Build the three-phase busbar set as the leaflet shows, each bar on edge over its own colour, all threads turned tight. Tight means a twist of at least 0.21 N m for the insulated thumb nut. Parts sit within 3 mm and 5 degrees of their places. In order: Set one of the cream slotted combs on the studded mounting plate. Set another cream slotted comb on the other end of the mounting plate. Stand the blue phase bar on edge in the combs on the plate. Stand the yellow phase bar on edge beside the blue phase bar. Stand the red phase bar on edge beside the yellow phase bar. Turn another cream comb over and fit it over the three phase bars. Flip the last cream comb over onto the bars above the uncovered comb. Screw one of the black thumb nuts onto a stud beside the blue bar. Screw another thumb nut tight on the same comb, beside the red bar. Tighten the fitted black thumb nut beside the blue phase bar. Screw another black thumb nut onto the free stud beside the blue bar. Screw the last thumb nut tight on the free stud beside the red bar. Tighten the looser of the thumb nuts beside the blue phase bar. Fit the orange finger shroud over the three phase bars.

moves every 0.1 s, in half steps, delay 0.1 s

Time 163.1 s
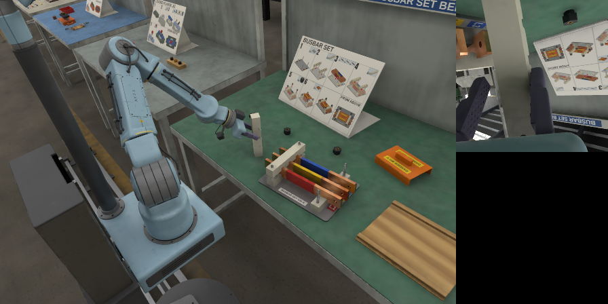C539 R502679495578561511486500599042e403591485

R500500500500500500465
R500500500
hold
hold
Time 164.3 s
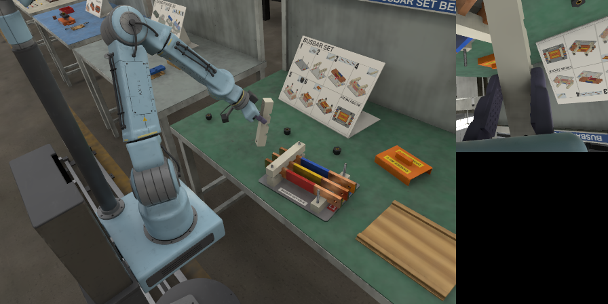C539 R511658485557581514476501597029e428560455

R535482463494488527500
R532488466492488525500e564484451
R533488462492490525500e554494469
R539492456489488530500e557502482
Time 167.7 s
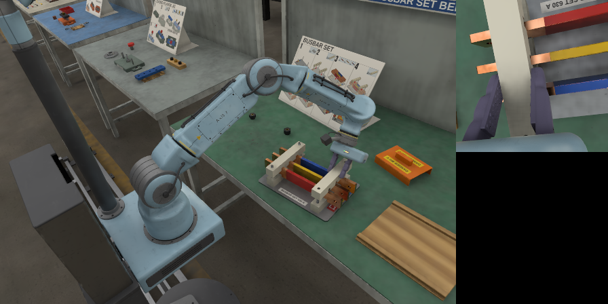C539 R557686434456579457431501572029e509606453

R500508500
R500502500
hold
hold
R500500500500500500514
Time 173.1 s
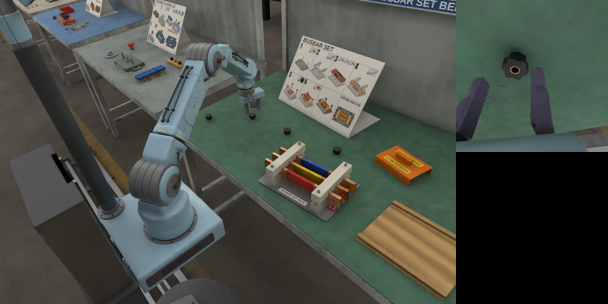C539 R497696551500600499412500452049e467603489

R503530505502502498500
R503534505
R502526502
R502514500
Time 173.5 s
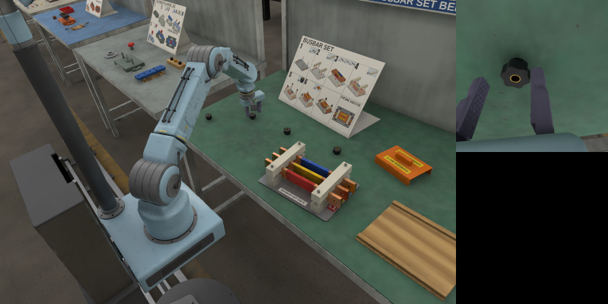C539 R497702551501600500412501453049e467607490

hold
hold
R500500500500500500460
R500500502500500500460
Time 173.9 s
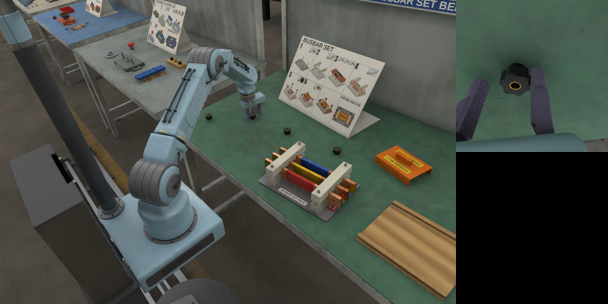C539 R498703551501600500412501453049e468607490

R502500500500500500460
R502500500500500500465
hold
hold
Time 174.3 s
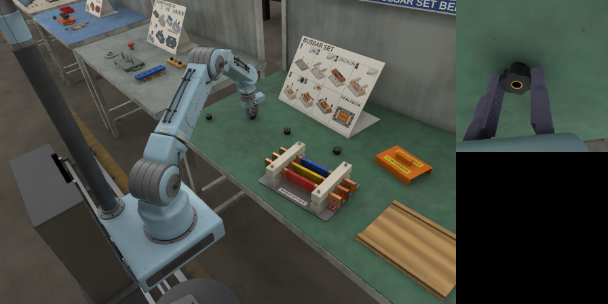C539 R498703552501600501412501453029e468607490

hold
hold
R503478495
R510458484500498500500
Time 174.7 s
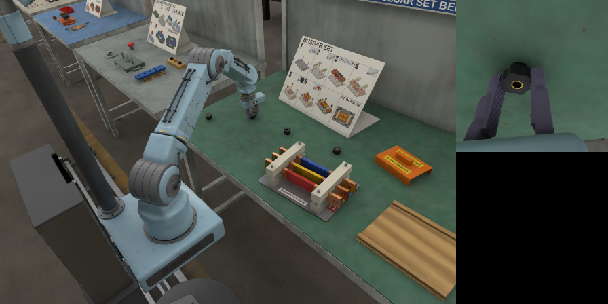C539 R498701551501600500412501453029e468606490

R526452457500494500500
R541462429500490502500
R550466415500488502500e526446449
R556468408500488500500
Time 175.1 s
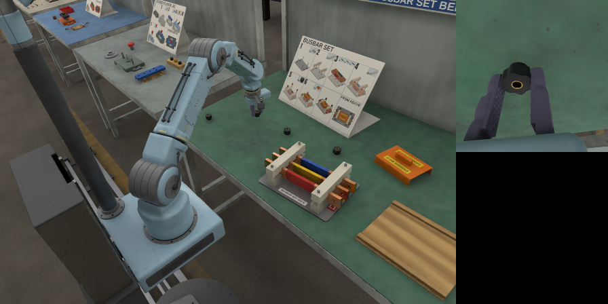C539 R506692538500600501415500447029e472595481

R556470408498488500500
R556472408498488500500
R554472408500486500500
R556470408500488500500
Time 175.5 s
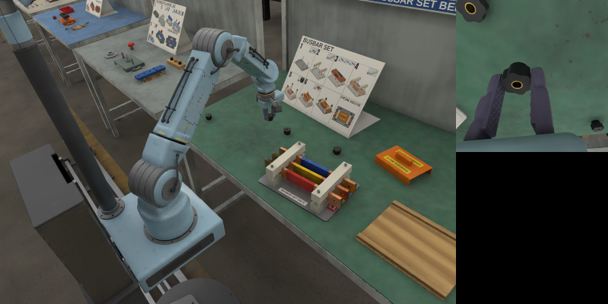C539 R517687521501600500420500441029e477587471

R556470406500488500500
R556470406500488500500
R556470406500488500500
R556472406498488502500
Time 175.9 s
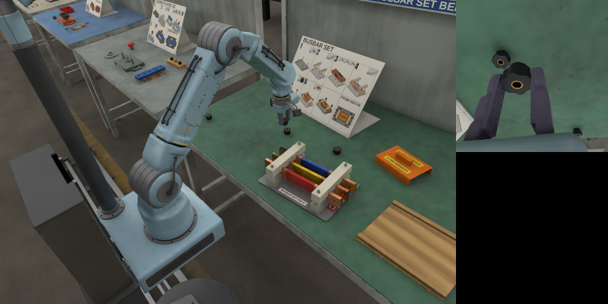C539 R530680501501600500426501433029e484580457

R556476406498486502500
R556480406500486500500e521486445
R556486406500488500500
R556492406500488500500
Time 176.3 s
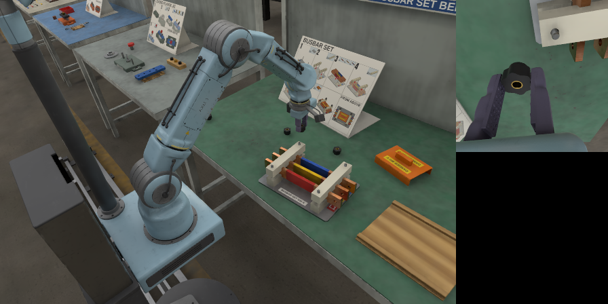C539 R542675481500600500433500426029e489576444

R559496405500488500500
R559496403500488500500
R558498407500488500500
R558500407500486500500
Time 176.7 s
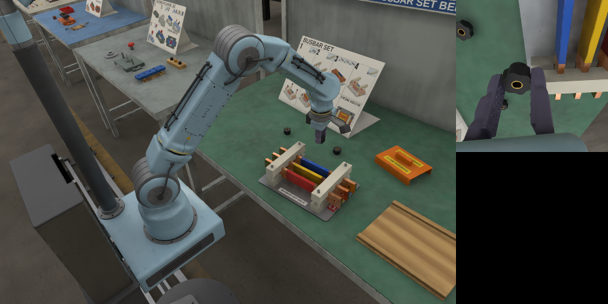C539 R557674458500600500441500420029e497576429

R556500406500486500500
R550500417500490500500
R537510439500492500500
R520520466
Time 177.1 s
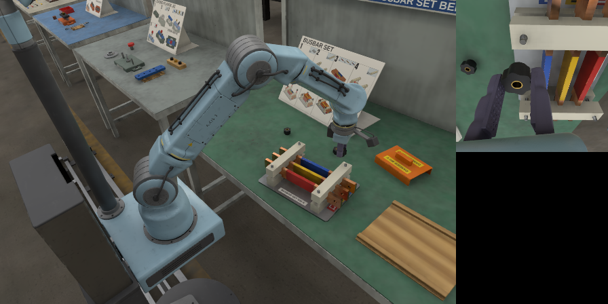C539 R567675440500600500448500415029e503580419

R509516486
hold
hold
R500500500
hold
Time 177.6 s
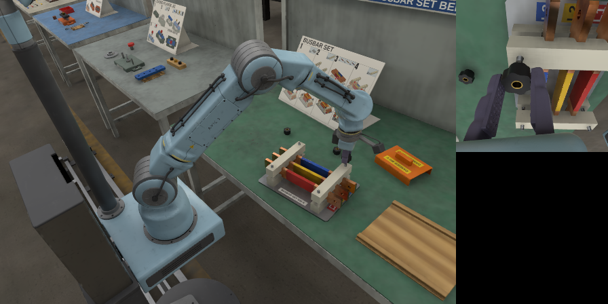C539 R569677439500600500448500414029e505581418

R500508500
R500518500
R500520502
R500516500
R500508500
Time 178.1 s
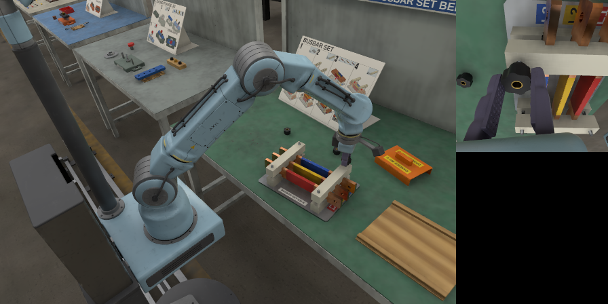C539 R569680439500600500448500414029e506582419

hold
hold
R498500502498530500500e493496521
R495500503498562500500
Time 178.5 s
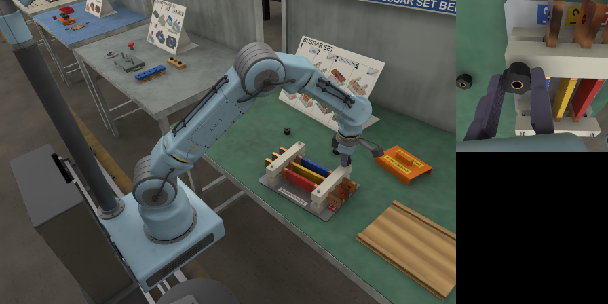C539 R569681439500600500448500414029e506583418

R494500507498586500500
R494500509498600500500
R495500511498608500500
R497500512498610500500
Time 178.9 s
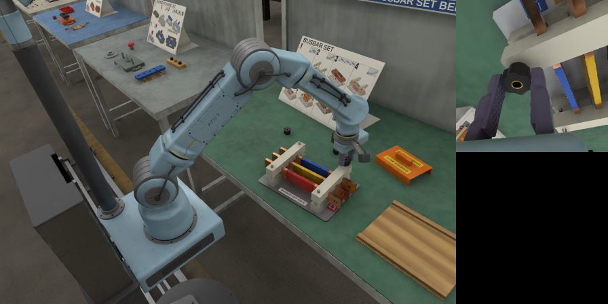C539 R568681440500600500409500458029e504582426

R501500513500610500500
R504500511500610500500e490512551
R506500510500610500500e492516554
R508500508500608500500
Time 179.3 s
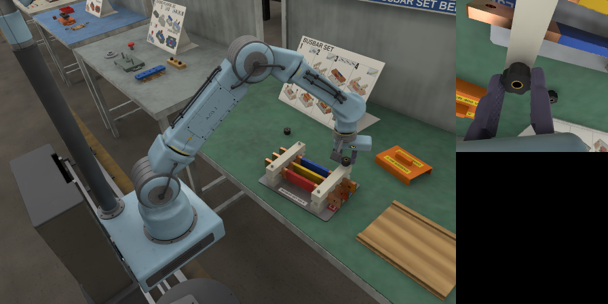C539 R568681444501600500412501548029e501584439

R509500506500610500500
R511500505500612500500
R512500501500610500500
R513500499500610500500
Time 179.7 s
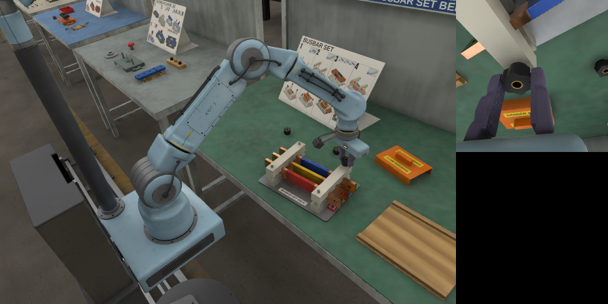C539 R570681445501600500475500597029e500589448

R511500496500610500500
R512500494500610500500e501532541
R510500492500610500500e501536541
R509500490500610500500e502536537
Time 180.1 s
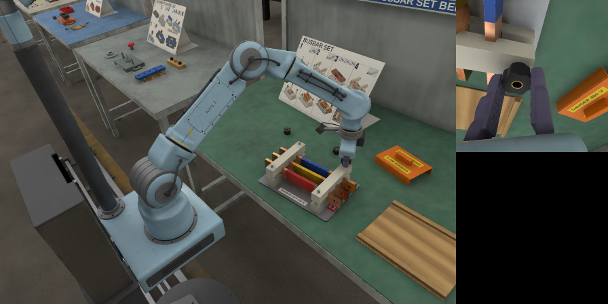C539 R573681445500600500554500584029e500595456

R507500487500610500500
R505500487500612498500
R501500486500612498500
R499500485500608500500
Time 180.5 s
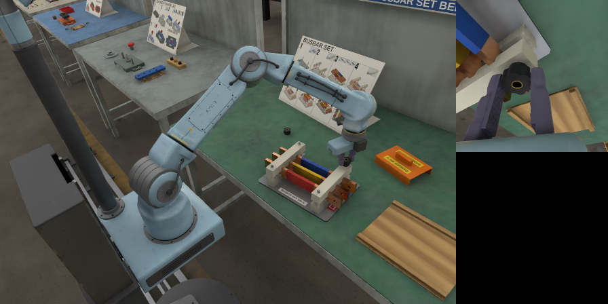C539 R574681443500600500599500517029e500603463

R497500487500608498500e499538531
R493500486500610498500e496542534
R491500488500610500500
R490500490498610500500
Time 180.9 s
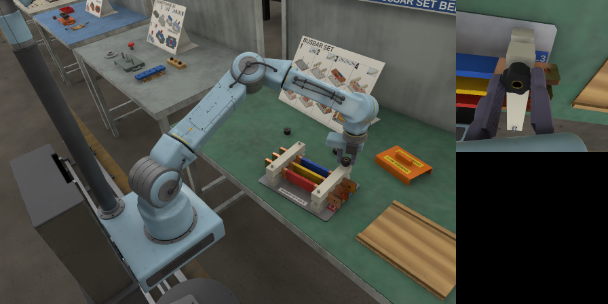C539 R574681440500600500579500439029e500611469

R487500493498608500500
R487500495498608500500
R486500497498610500500
R486500499498610500500e493554529
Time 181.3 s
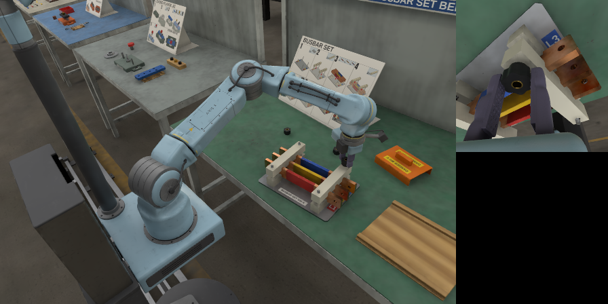C539 R571681439500600500510500400029e498620475

R489500502498592500500e494552525
R491500502498574500500
R496500501498544500500
hold
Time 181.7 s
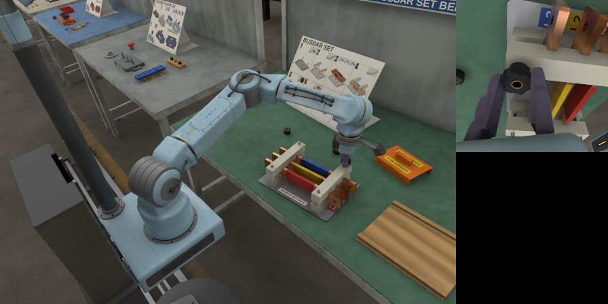C539 R569681439500600500449500414029e498628479

hold
R500500498500500500511
hold
hold
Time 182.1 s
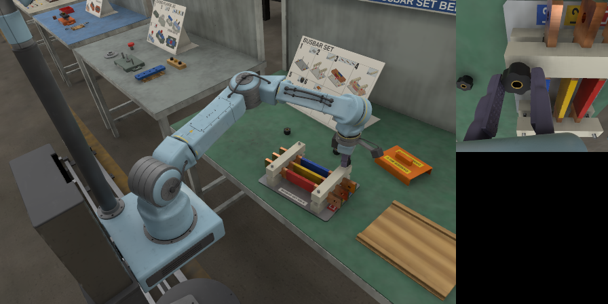C539 R569681439500600501446501416035e498628479

R498500500
R500500500498494500500
R503500497500468500500
R506500493500436500500
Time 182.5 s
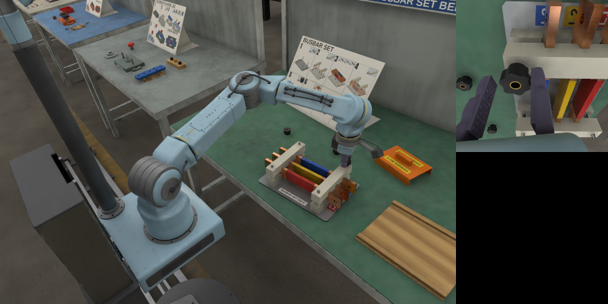C539 R569681439501600500448500415040e498628479

R512500492500410500500
R515500497500392500500
R518500500500384500500
R518498504500382500500e509458469
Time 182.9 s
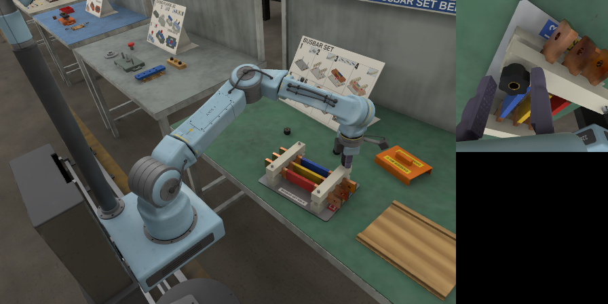C539 R571681438501600500507500400040e499619475

R516500510500382500500
R513500513500382500500
R509498514500382500500
R507500516500384502500
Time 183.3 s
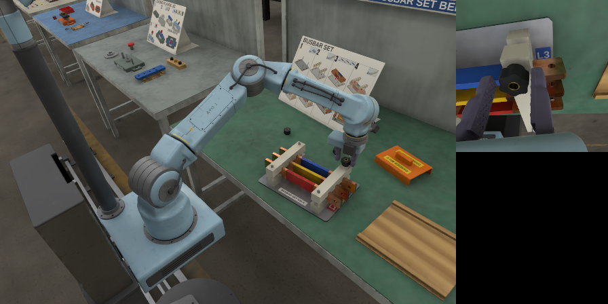C539 R575681440501600500588499452040e501607466

R502500517498384502500
R498500516500384500500e498466475
R494498517500384500500
R492500517500382500500
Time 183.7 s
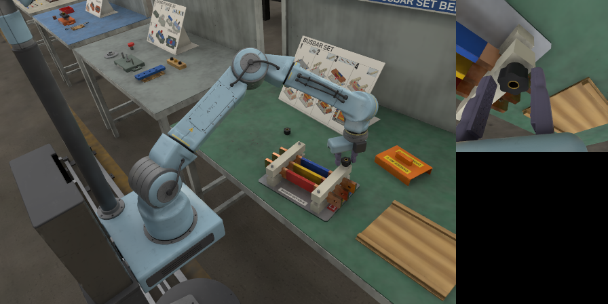C539 R575681443501600500593499536040e501600460

R489500514500382500500
R486500509500384500500
R482500506500384500500
R483500504498384500500e495470466
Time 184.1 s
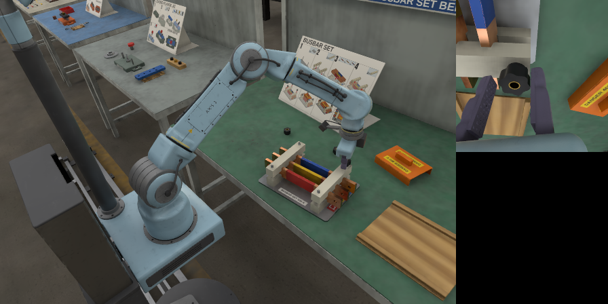C539 R572681446501600500531500595040e500591451

R482500500498384500500e497472467
R482500496500384502500e499472459
R484498490500382502500e503474451
R486500489500382500500e503476451
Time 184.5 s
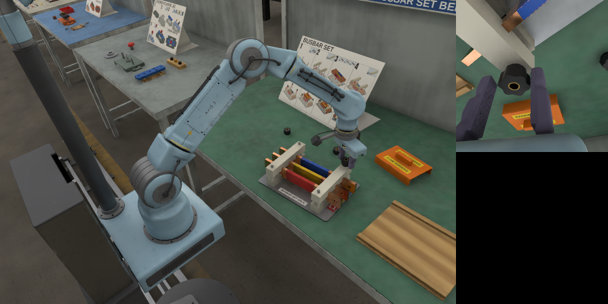C539 R568681445500600500447500584040e500585443

R491500488500384500500
R493500484500384500500
R496500483500386500500
R498500481500382500500
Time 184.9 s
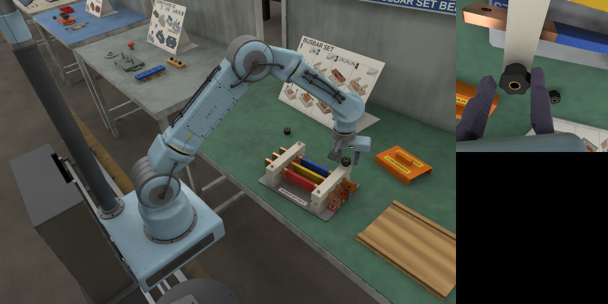C539 R567681442500600499401500513040e502582432

R504498482500382500500
R508498483500388500500
R510500490500400500500e512506464
R512502494500420500460e512508476
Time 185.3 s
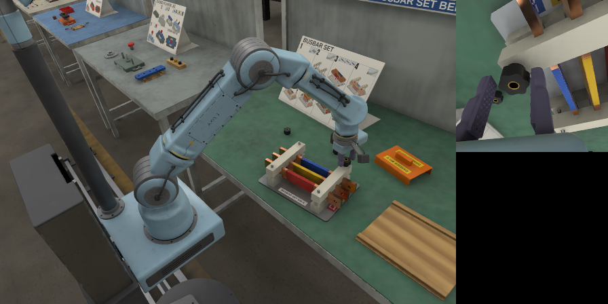C539 R568681439501600499425500434040e505582421

R508500500500454500500
hold
R500500500500498500500
hold
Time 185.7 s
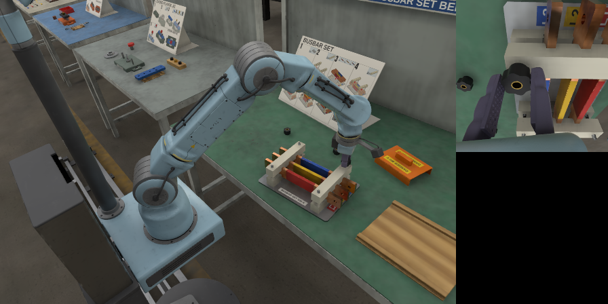C539 R569681439501600499447500415029e506582420

hold
R498500500500506500500
R496500501500532500500
R493500505500564500500
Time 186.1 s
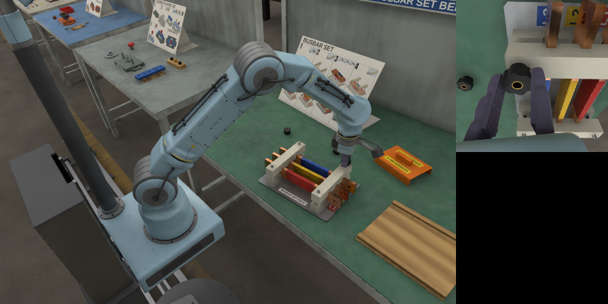C539 R569681439501600499443500418029e505582421

R492500508500592500500
R493502511502608500500
R495502513502614500500
R499502514500618500500
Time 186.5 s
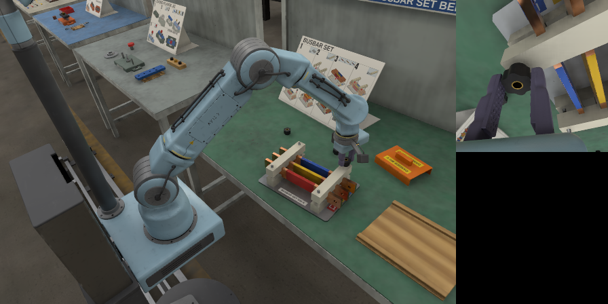C539 R567681441500600500403500474029e503582429

R503502515500616500500e490510555
R505502513500616500500e491514555
R509502512500618500500e492518554
R512502509500618500500
